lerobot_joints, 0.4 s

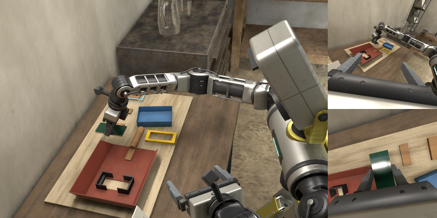R joints 86 30 -69 60 -116 89 40, 645 -261 87, 34 -8 -94, -25 -97 -1, 50. L joints 46 51 11 125 -67 84 -4, 349 187 315, 38 -87 -31, -92 -39 -3, 110. Torso joints 334. Base. Camera 367 736 960, 6 -78 -62, -100 -3 -6
{"right_j1.pos": 85.7, "right_j2.pos": 30.1, "right_j3.pos": -68.7, "right_j4.pos": 59.7, "right_j5.pos": -116.3, "right_j6.pos": 88.7, "right_j7.pos": 40.4, "right_grip.pos": 46, "left_j1.pos": 46.0, "left_j2.pos": 51.4, "left_j3.pos": 10.9, "left_j4.pos": 125.4, "left_j5.pos": -67.3, "left_j6.pos": 83.6, "left_j7.pos": -4.4, "left_grip.pos": 100, "t1.pos": 334.5, "forward.pos": 0.0, "left.pos": 0.0, "turn_left.pos": 0.0}

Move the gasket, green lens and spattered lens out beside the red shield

{"right_j1.pos": 85.1, "right_j2.pos": 31.7, "right_j3.pos": -68.7, "right_j4.pos": 57.4, "right_j5.pos": -116.3, "right_j6.pos": 86.8, "right_j7.pos": 37.0, "right_grip.pos": 37, "left_j1.pos": 46.0, "left_j2.pos": 51.4, "left_j3.pos": 10.9, "left_j4.pos": 125.4, "left_j5.pos": -67.4, "left_j6.pos": 83.6, "left_j7.pos": -4.4, "left_grip.pos": 100, "t1.pos": 334.5, "forward.pos": 0.1, "left.pos": 0.0, "turn_left.pos": 0.0}
